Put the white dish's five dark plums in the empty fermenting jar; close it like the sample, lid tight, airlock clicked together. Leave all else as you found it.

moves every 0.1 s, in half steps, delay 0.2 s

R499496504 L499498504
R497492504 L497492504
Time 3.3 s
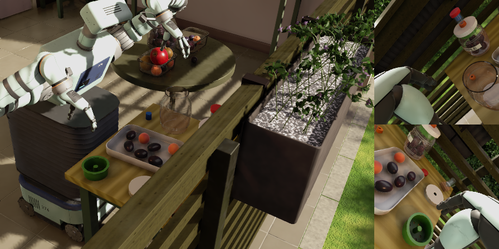C535 R434694518500600500588500453081t513490603i518589604m503590605e351687512 L503666599500600500412500547081t513510603i518411604m503410605e503643680

R495482503e498482502 L495482505e491482502
R495470503498500498500e492466507 L495470505498500498500e484464509
R495460505e488448508 L492458507e481452510
R494454507e488438510 L495454505e482448507
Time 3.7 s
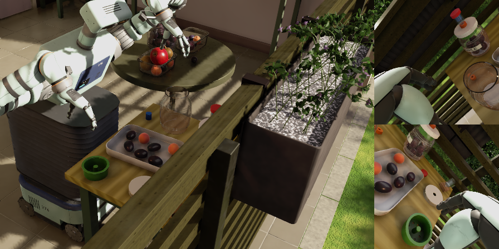C535 R434691518501600500588499452081t513490603i518589604m503590605e350684513 L503663599501600500412501547081t513510603i518411604m503410605e500639681

R497446505e488430510 L497448504e480444506
R500444502e490430510 L499448504e481446504
R500448502e492432509 L502448502e483450503
R500454502e490436510 L502454502e487454503
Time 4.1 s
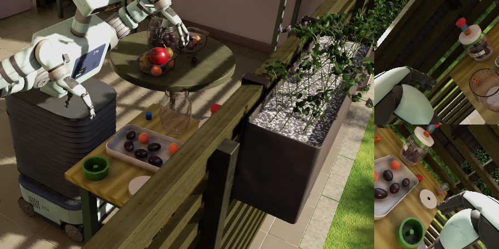C535 R433680519501600500588499453081t513490603i518589604m503590605e348670515 L502651600501600500412501547081t513510603i518411604m503410605e495626683

R500456502e488436510 L500458502e487454503
R499456504e488436510 L499458504e487454503
R499454504e490434510 L499456504e487456501
R499458504e490438510 L500458502e489458502
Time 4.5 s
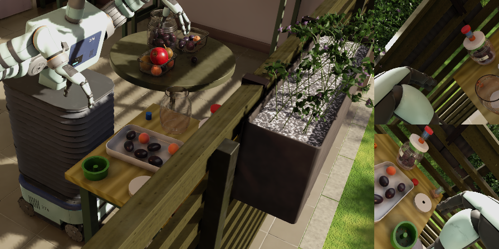C535 R433670519501600500588499453081t513490603i518589604m503590605e345656517 L502642600501600500412501547081t513510603i518411604m503410605e491615684

R500458502e490436510 L502460502e489458502
R500456502e489432512 L500458502e487458501
R499460504e492438511 L500460502e490460500
R499460504e494438509 L500460502e490460500
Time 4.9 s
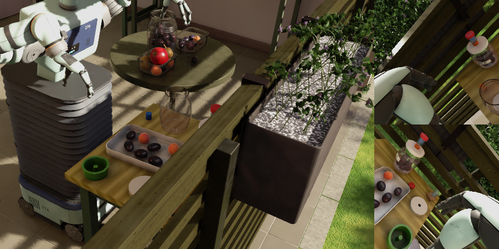C535 R433661519501600500588499453081t513490603i518589604m503590605e343641519 L502633600501600500412501547081t513510603i518411604m503410605e488605685

R500456502e492432511 L502460502e490460500
R500456502e493430513 L501458504e490460500
R500458502e495432513 L499460504e490462500
R502460502e496434511 L500460502e490464498
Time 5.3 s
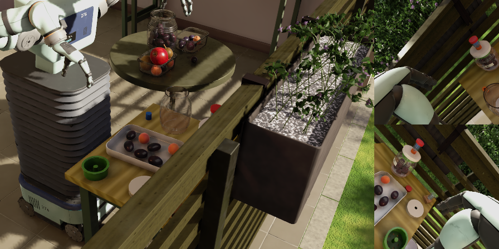C535 R433652519501600500588499453081t513490603i518589604m503590605e341627521 L502624600501600500412501547081t513510603i518411604m503410605e485595685

R502460502e498434512 L502462502e493464496
R500460502e497430514 L502462502e492462498
R500462502500500500500e497426516 L502462502e493462496
R499466504e499424516 L502468502e495464497
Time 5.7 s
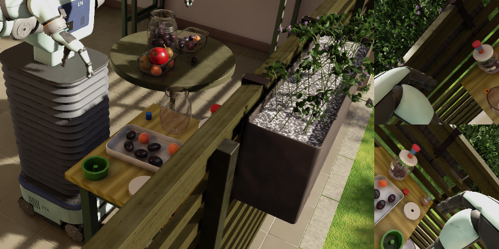C535 R434644519501600500588499453081t513490603i518589604m503590605e340613524 L503616600501600500412501547081t513510603i518411604m503410605e483587685

R499474504e499436514 L502476502500500502500e496474497
R500484502500500500500e502460511 L502488502e499488496
R502494500e503484505
hold
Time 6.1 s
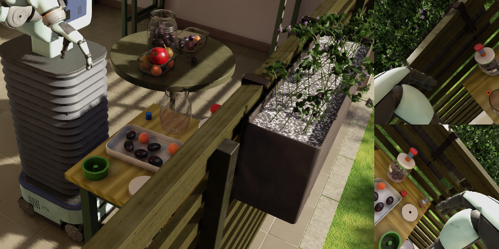C535 R434639519500600500588500453081t513490603i518589604m503590605e339600527 L503611600500600500412500547081t513510603i518411604m503410605e482580685

L500494502
hold
hold
B502498500
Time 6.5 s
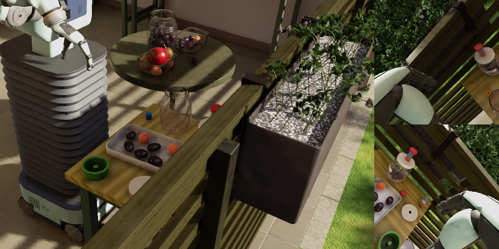C535 R434640518500600500588500453081t513490603i518589604m503590605e339600527 L504612599500600500412500547081t513510603i518411604m503410605e482581685

B509491498
B519480496
B529470494
R502506482 B535464493
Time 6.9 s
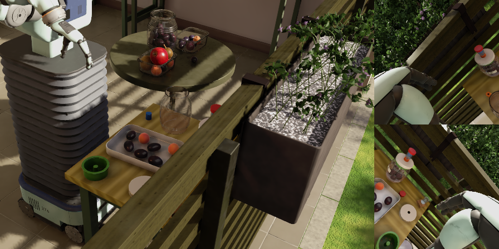C535 R434638515501600499588499452081t513490603i518589604m503590605e340599522 L504611596500600499412501548081t513510603i518411604m503410605e484581678

B537462492
B534465492
B527473494
B517483497
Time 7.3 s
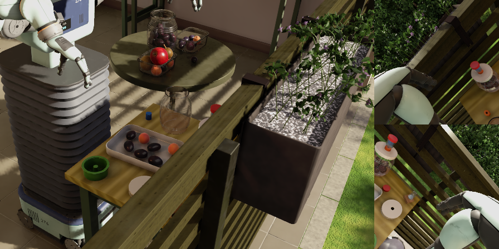C535 R438641488500600501587500450081t513490603i518589604m503590605e343600501 L510612566499600501413499550081t513510603i518411604m503410605e491581655

hold
hold
hold
hold
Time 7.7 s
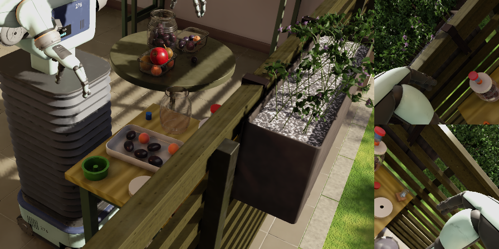C535 R439639484501600500586499450081t513490603i518589604m503590605e344600496 L511611563500600500414500550081t513510603i518411604m503410605e493580650

R501504488
hold
hold
hold
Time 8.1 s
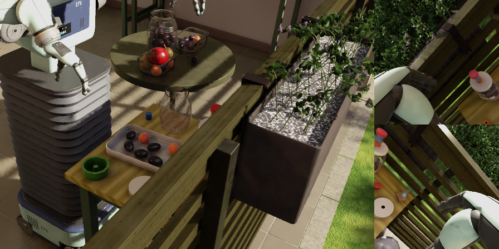C535 R439640483500600500586500449081t513490603i518589604m503590605e344600496 L511612562500600500414500550081t513510603i518411604m503410605e493581648

hold
hold
Lt500492501i501489495m500490498
Lt500481501i501488494
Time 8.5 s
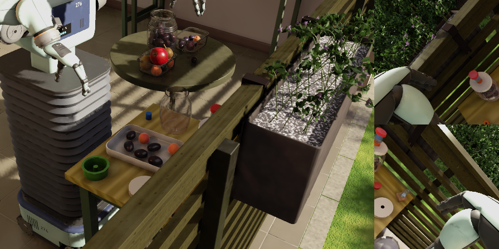C535 R438639484501600500586500450081t513490603i518589604m503590605e344600496 L510611563500600500414500550081t513510603i518411604m503410605e492580649

Lt500470501
Lt500463499
Lt501470498
Lt501479497
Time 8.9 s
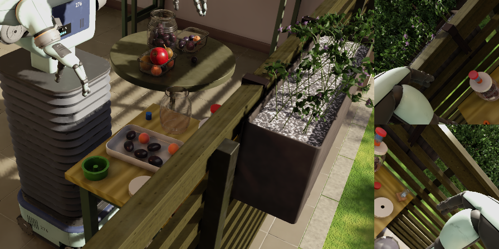C535 R439639484500600500586500450081t513490603i518589604m503590605e344600496 L511611562500600500414500550067t513482605i519402600m503401603e492580648

hold
hold
L500498502
hold
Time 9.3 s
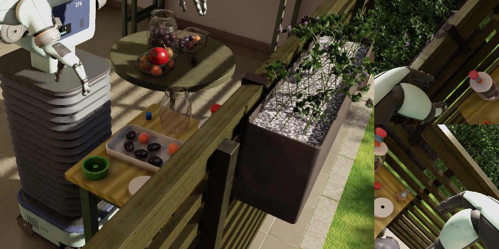C535 R439639484500600500586500450081t513490603i518589604m503590605e344600496 L511611562500600500414500550047t513461603i519402600m503401603e492580649

hold
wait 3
L499494506
hold
L497496505
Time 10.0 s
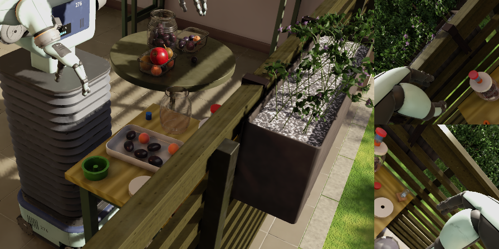C535 R439639484500600500586500450081t513490603i518589604m503590605e344600496 L511611562500600500414500550047t514461602i519402600m503401603e492580649

hold
hold
L492528498500506500500
L484560490500510502500
